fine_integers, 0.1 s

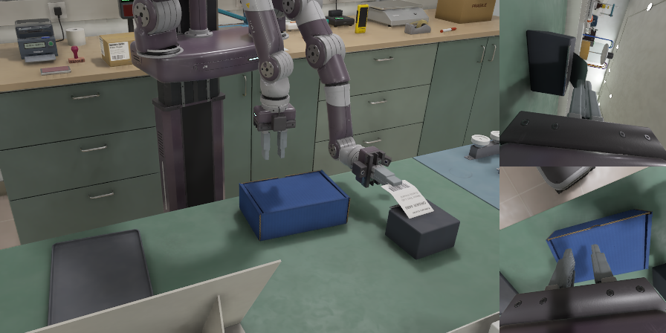R 440 -67 162, 0 0 -100, 34 94 0, 31. L 659 148 107, 99 -15 -1, 1 0 100, 0. Base. Camera 1299 -728 689, -73 50 -46, 56 83 1
44017,-6683,16156,5362,30922,31,3052,65872,14776,10717,12871,11054,10863,3,0,0,0

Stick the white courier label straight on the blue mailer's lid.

45396,-7237,16182,5161,30961,26,3052,62427,13835,13372,12973,10982,10751,0,-9,2,2
